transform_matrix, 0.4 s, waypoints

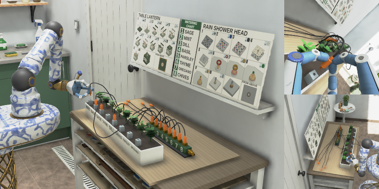R 417 22 1019, 51 -86 -2, -84 -50 20, 6, tips 0 -15 132, 4 6 131, -7 7 131. Base. Camera -369 -1752 1623, 50 81 -31, 85 -53 0
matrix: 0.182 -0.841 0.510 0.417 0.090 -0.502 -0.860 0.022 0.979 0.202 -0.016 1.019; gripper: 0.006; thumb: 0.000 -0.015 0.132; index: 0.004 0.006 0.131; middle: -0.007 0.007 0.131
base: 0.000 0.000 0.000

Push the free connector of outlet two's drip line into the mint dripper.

matrix: 0.196 -0.834 0.516 0.418 0.091 -0.508 -0.856 0.021 0.976 0.215 -0.023 1.013; gripper: 0.000; thumb: 0.000 -0.002 0.124; index: -0.008 -0.005 0.119; middle: 0.004 -0.002 0.121
